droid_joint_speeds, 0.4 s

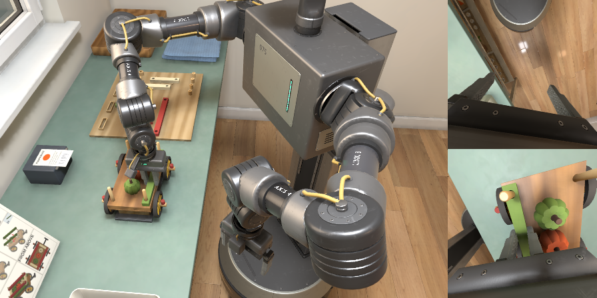R joints 95 9 -115 98 -66 2 -62, 491 -86 863, -1 -1 -100, 86 -50 0, 21. L joints 114 45 -126 140 -65 -3 -157, 364 298 939, 0 0 -100, -41 91 0, 110. Torso joints 741. Base. Camera 594 673 1761, -29 -63 -72, -90 43 0

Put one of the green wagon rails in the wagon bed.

[0.00, 0.00, 0.00, 0.00, 0.00, 0.00, 0.01, 0.67, 0.00, 0.00, 0.00, 0.00, 0.00, 0.00, 0.00, 0.00, 0.000, 0.000, 0.000, 0.000]
